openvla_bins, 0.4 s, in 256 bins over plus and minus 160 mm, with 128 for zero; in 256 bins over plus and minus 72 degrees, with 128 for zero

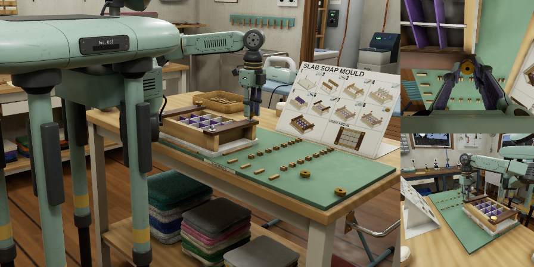R 176 -79 1498, -1 95 31, 72 -21 67, 27. Base. Camera 1354, 1 -95 -31

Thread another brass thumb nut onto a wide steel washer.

128 134 130 128 147 134 37 128 128 128
